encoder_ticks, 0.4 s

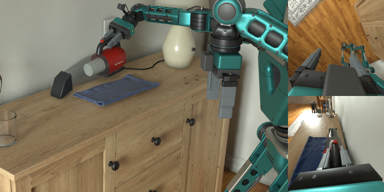R joints 85 60 -86 25 -31 75 -97, 586 -554 160, 68 55 -49, 70 -69 20, 29. L joints 135 70 -107 92 -73 115 -156, 390 412 297, 0 0 -100, 0 -100 0, 94. Torso joints 122. Camera 687 1356 696, -13 -92 -37, -99 12 4
3014,2733,1072,2327,1696,2907,939,29,3588,2839,834,3098,1218,3359,276,94,122

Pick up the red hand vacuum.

3026,2742,1071,2342,1690,2903,952,0,3588,2842,834,3099,1218,3359,276,94,122
